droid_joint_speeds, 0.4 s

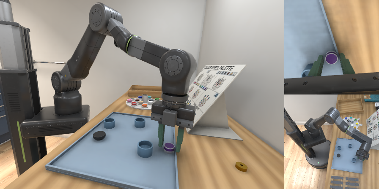R joints 51 57 51 0 72 -97, 421 -558 27, 0 0 -100, 72 -70 0, 40. Torso joints 355. Camera 227 -847 249, 32 92 -22, 95 -32 5

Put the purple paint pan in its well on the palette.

[0.00, 0.00, 0.00, 0.00, 0.00, 0.00, 1.00, 0.000]
